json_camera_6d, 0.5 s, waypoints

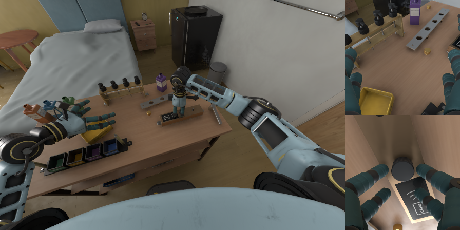R 33 -22 638, 0 57 82, -4 82 -57, 34, tips 19 -25 131, 19 25 131, -19 25 131, -19 -25 131. L -298 -12 467, 36 -42 83, 89 41 -18, 112, tips 19 66 131, 19 -66 131, -19 -66 131, -19 66 131. Base. Camera 568, 0 -57 -82
{"right": {"position": [0.033, -0.022, 0.638], "rotation": [0.999, 0.035, -0.024, -0.042, 0.818, -0.574], "gripper": 0.034, "thumb": [0.019, -0.025, 0.131], "index": [0.019, 0.025, 0.131], "middle": [-0.019, 0.025, 0.131], "ring": [-0.019, -0.025, 0.131]}, "left": {"position": [-0.298, -0.012, 0.467], "rotation": [0.265, -0.809, -0.525, 0.894, 0.411, -0.180], "gripper": 0.112, "thumb": [0.019, 0.066, 0.131], "index": [0.019, -0.066, 0.131], "middle": [-0.019, -0.066, 0.131], "ring": [-0.019, 0.066, 0.131]}, "base": [0.000, 0.000, 0.000]}

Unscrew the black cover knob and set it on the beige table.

{"right": {"position": [0.049, -0.035, 0.649], "rotation": [0.155, 0.809, -0.567, -0.988, 0.124, -0.092], "gripper": 0.035, "thumb": [0.019, -0.025, 0.131], "index": [0.019, 0.025, 0.131], "middle": [-0.019, 0.024, 0.131], "ring": [-0.019, -0.024, 0.131]}, "left": {"position": [-0.298, -0.012, 0.467], "rotation": [0.266, -0.808, -0.525, 0.894, 0.411, -0.180], "gripper": 0.112, "thumb": [0.019, 0.066, 0.131], "index": [0.019, -0.066, 0.131], "middle": [-0.019, -0.066, 0.131], "ring": [-0.019, 0.066, 0.131]}, "base": [0.000, 0.000, 0.000]}
